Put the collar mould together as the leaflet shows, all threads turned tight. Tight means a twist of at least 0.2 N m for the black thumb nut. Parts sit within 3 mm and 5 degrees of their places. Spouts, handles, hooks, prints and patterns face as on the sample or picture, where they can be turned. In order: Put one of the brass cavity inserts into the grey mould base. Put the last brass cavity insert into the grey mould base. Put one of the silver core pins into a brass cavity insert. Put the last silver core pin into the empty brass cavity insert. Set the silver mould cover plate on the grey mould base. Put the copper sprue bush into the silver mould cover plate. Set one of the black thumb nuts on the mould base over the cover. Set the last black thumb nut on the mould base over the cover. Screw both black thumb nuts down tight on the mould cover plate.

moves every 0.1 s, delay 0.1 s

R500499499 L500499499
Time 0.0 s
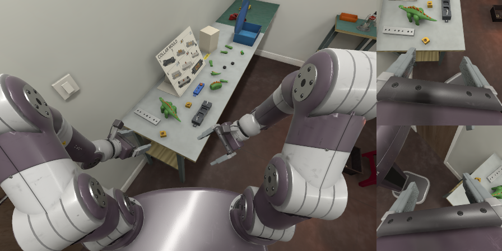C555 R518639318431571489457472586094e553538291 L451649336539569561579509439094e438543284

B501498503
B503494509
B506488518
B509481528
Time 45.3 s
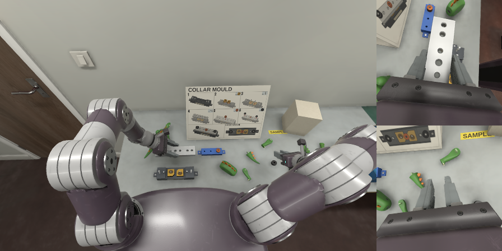C555 R623700342490575565599501514024e608588293 L487694343571571501502499400050e448587318

R507535499 L498516498
R501527499500501499500 L498507498
R499517498
R499507498 L499498499
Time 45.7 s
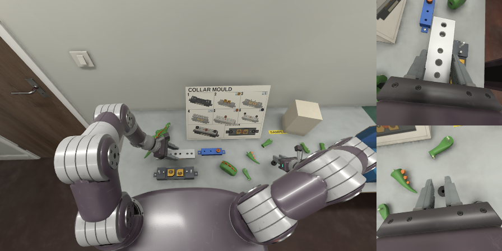C555 R626713342492575566599501511024e611603293 L487700343570571501502500400050e447594320

hold
hold
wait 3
R498499499 L497499499
hold
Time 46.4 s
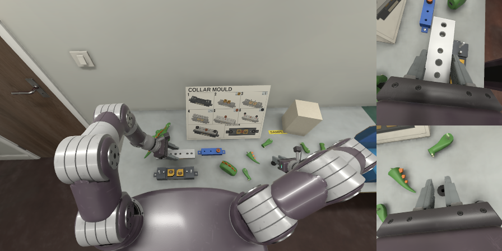C555 R626715342493575566599500510024e611605294 L487700343570571501502499400050e447594320

R498498499
R499498499
hold
R500499499500500500540 L499499497
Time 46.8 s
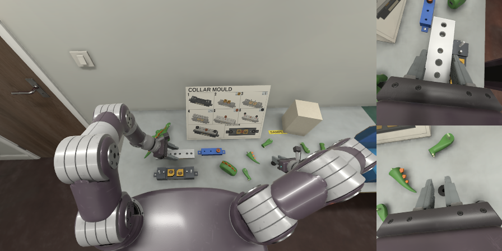C555 R626714342493575566599500511024e611605294 L486700343570571501502499400050e447594320

L499503488
L499507476
L499510467501500500500
L499511463501501500500
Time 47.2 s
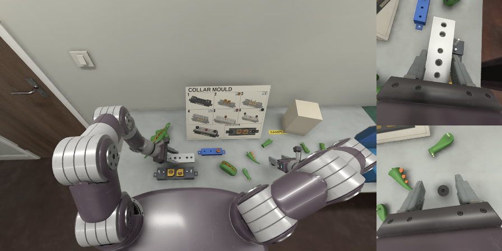C556 R626715341493575566599500511064e611605293 L486703336571571502502500400050e447595319

L499509469
L499507479
L499508489
L499510496
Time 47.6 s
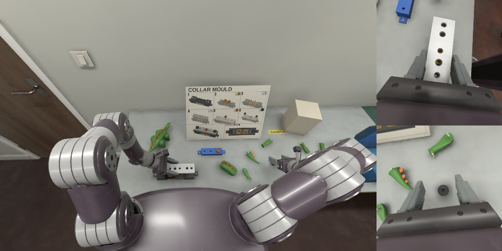C555 R626715342493575566599500511064e611605294 L486708325570571501502501400050e446598315

L499510499
L499508500
L499505498501500500500
hold
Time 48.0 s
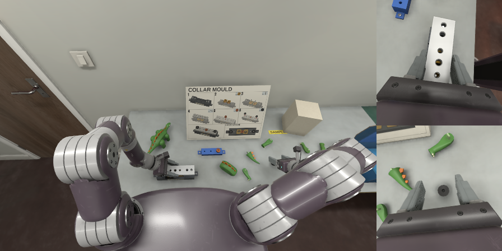C555 R626715342493575566599500511064e611605294 L486712325571571501502500400050e446602316

hold
hold
L499504499
L499510499
L499512499
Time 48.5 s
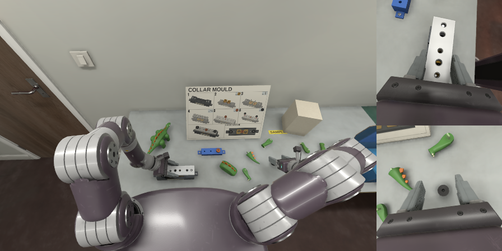C555 R626715342493575566599500511064e611605294 L486713325571571502502501400050e446604316

L499510498
L500506498
hold
hold
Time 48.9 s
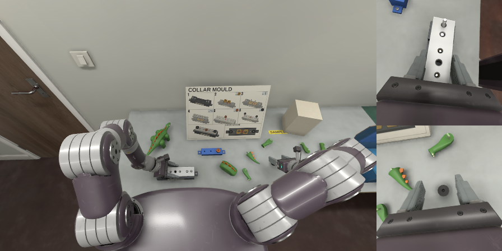C555 R626715342493575566599500511064e611605294 L486717325571571502502501400050e446608316

hold
L500503499500500500519
hold
hold
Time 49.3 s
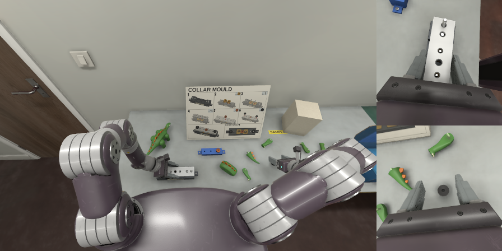C555 R626715342493575566599500511064e611605294 L486718325571571502502501400067e446608317

hold
L499493499
L499483499
L500471500
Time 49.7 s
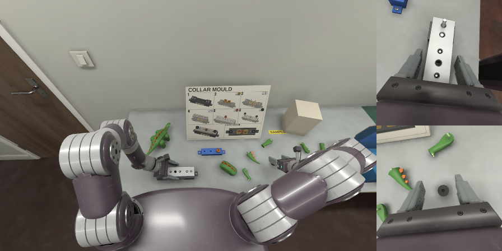C555 R626715342493575566599500511064e611605294 L486716325571571502502501400069e446608316

L501459500
L509454504
L521458510499502500500
L532470516499503500500
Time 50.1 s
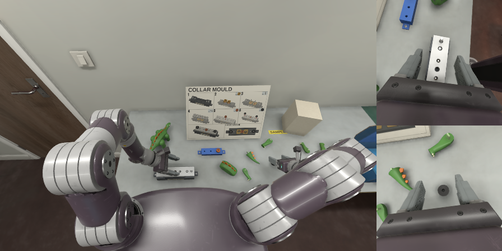C555 R626714342493575566599500511064e612605294 L489699327570571502502501400069e448592314

L540484521500503500500
L543494523500503500500
L545498525500503500500
L544499524500503500500
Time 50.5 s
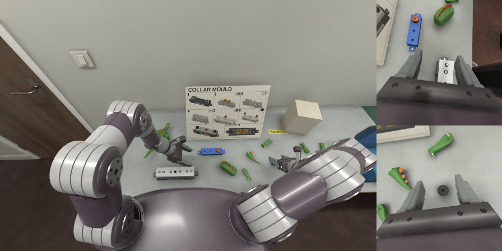C555 R626715342493575566599500510064e611605294 L507693336569572498497500400069e461586315

L545499524500503500500
L545499524501502500500
L546499524501502500500
L546501524500503500500
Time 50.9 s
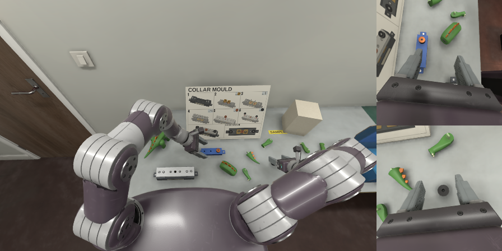C555 R626715342493575566599500510064e611605294 L527693346568573495493500400069e474590318

L544504524500503500500
L539512521501502500500
L531524517501501500500
L521532511
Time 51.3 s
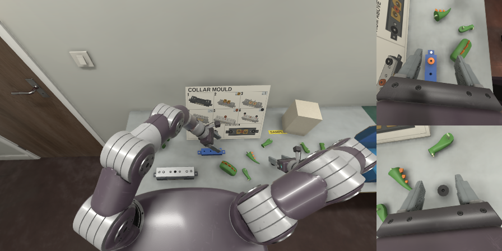C555 R626715342493575566599500510064e611605294 L546697355567573491488499401069e485599322

L510534505501500500500
L503530501
L499522500
L498512500
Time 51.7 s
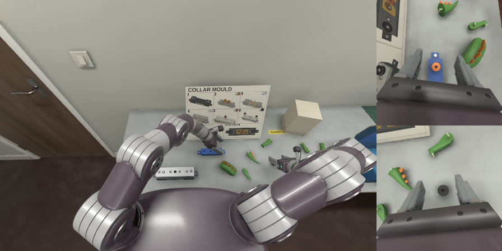C555 R626715341493575566599500510064e611605294 L550711358567574491487499401069e488615324

L499504499
hold
hold
hold
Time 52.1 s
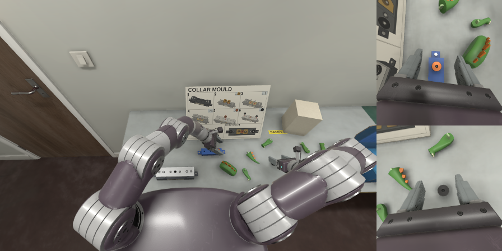C555 R626715342493575566599500510064e611605294 L550713358567574491487500401069e488618324

L497509500500500500473
L495518500
L496518500
L498514499
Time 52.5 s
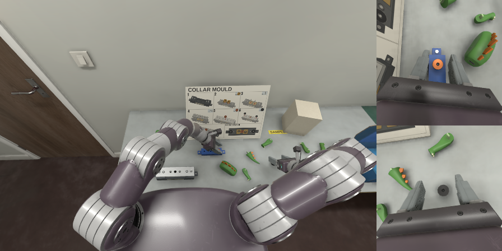C555 R626715342493575566599500510064e611605294 L549718358567574491487500401042e488622324

L499507499
hold
L499499499
hold
L499499499500500500460
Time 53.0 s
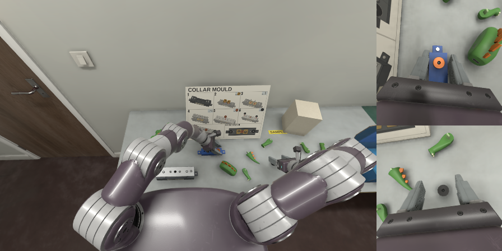C555 R626715342493575566599500510064e611605294 L549721358567574491487500401042e487626324

L499500498500500500460
L499501498500500500490
L499501498500500500490
L499501498500500500490
hold
L499499498
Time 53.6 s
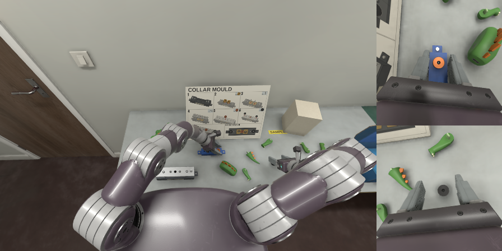C555 R626715342493575566599500511064e611605294 L549721358567573491487500401040e488626324

L499491498500500500500
L499480498
L496461496
L490443493
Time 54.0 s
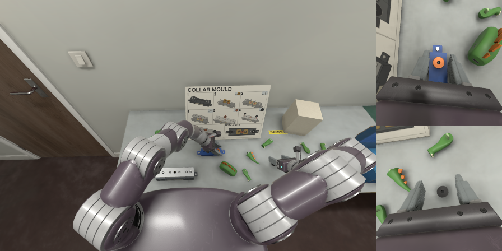C556 R625715340493575565599501511064e610604291 L548721355566575492488500401041e487624321

L497496495501500499500
hold
hold
hold
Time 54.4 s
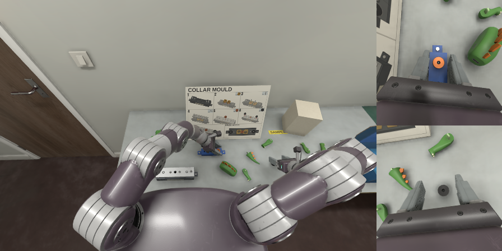C556 R625714340493575566599500510064e611604292 L549721357566575493488501401040e488625322

hold
L497497496
L499498501498501501469
L499500500
